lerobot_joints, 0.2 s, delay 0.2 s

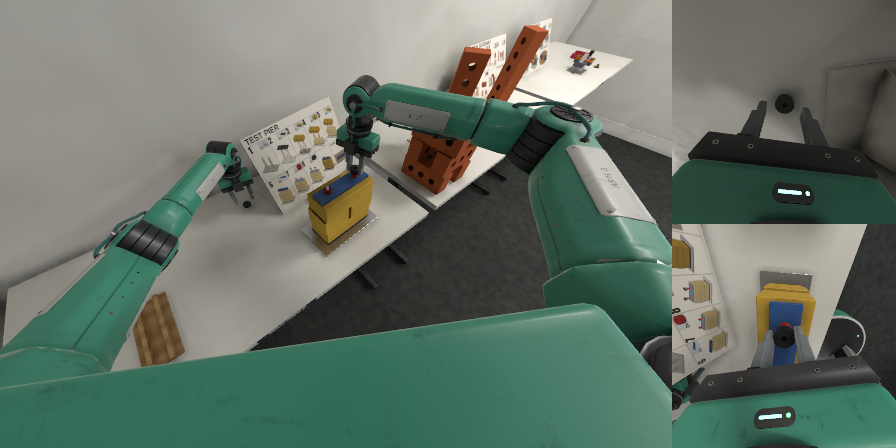R joints 89 30 -90 85 -91 88 96, 663 -139 240, 0 1 -100, -66 -75 -1, 29. L joints 60 17 -50 43 -131 87 38, 774 269 45, 0 0 -100, 38 -93 -1, 50. Torso joints 638. Base. Camera 130 -10 690, 59 -8 -80, -13 -99 0
{"right_j1.pos": 88.6, "right_j2.pos": 29.7, "right_j3.pos": -90.3, "right_j4.pos": 84.5, "right_j5.pos": -91.2, "right_j6.pos": 88.4, "right_j7.pos": 96.4, "right_grip.pos": 26, "left_j1.pos": 59.9, "left_j2.pos": 17.5, "left_j3.pos": -49.5, "left_j4.pos": 43.1, "left_j5.pos": -131.1, "left_j6.pos": 87.5, "left_j7.pos": 38.2, "left_grip.pos": 46, "t1.pos": 637.8, "forward.pos": 0.0, "left.pos": 0.0, "turn_left.pos": 0.0}

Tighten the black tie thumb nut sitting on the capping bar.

{"right_j1.pos": 87.9, "right_j2.pos": 29.9, "right_j3.pos": -89.3, "right_j4.pos": 84.7, "right_j5.pos": -91.7, "right_j6.pos": 88.6, "right_j7.pos": 141.6, "right_grip.pos": 18, "left_j1.pos": 60.0, "left_j2.pos": 17.5, "left_j3.pos": -49.5, "left_j4.pos": 43.0, "left_j5.pos": -131.1, "left_j6.pos": 87.4, "left_j7.pos": 38.2, "left_grip.pos": 46, "t1.pos": 637.9, "forward.pos": 0.0, "left.pos": 0.0, "turn_left.pos": 0.0}
